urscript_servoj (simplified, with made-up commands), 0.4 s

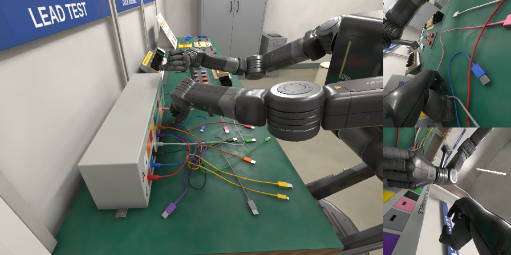R joints 51 39 -28 77 137 -49 -157, 658 -193 207, 90 44 2, -43 87 23, 10, tips 17 29 107, 17 65 108, 6 44 74, -10 40 66, -21 40 60. L joints 86 -4 -95 45 113 -43 -77, 610 -151 -2, 39 -10 -91, 25 97 0, 20, tips 17 -23 106, 17 -72 107, 7 -44 74, -10 -40 66, -22 -39 59. Torso joints 221. Base. Camera 569 513 431, -2 -83 -56, -100 4 -2
right: servoj([0.8944, 0.6848, -0.4950, 1.3477, 2.3889, -0.8477, -2.7331])
right: rq_move(228)
right: set_thumb([0.017, 0.029, 0.107])
right: set_index([0.017, 0.065, 0.108])
right: set_middle([0.006, 0.044, 0.074])
right: set_ring([-0.010, 0.040, 0.066])
right: set_little([-0.021, 0.040, 0.060])
left: servoj([1.5055, -0.0643, -1.6571, 0.7847, 1.9691, -0.7504, -1.3461])
left: rq_move(202)
left: set_thumb([0.017, -0.023, 0.106])
left: set_index([0.017, -0.072, 0.107])
left: set_middle([0.007, -0.044, 0.074])
left: set_ring([-0.010, -0.040, 0.066])
left: set_little([-0.022, -0.039, 0.059])
set_torso([0.221])
set_base([0.000, 0.000, 0.0000])

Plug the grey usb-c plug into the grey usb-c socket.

right: servoj([0.8940, 0.6855, -0.4945, 1.3493, 2.3892, -0.8472, -2.7326])
right: rq_move(227)
right: set_index([0.017, 0.064, 0.108])
right: set_middle([0.006, 0.044, 0.075])
right: set_ring([-0.010, 0.040, 0.065])
left: servoj([1.5037, -0.0634, -1.6596, 0.7856, 1.9679, -0.7472, -1.3468])
left: rq_move(255)
left: set_thumb([0.020, -0.048, 0.096])
left: set_index([0.021, -0.049, 0.097])
left: set_middle([0.007, -0.044, 0.071])
left: set_ring([-0.010, -0.040, 0.063])
left: set_little([-0.021, -0.039, 0.056])
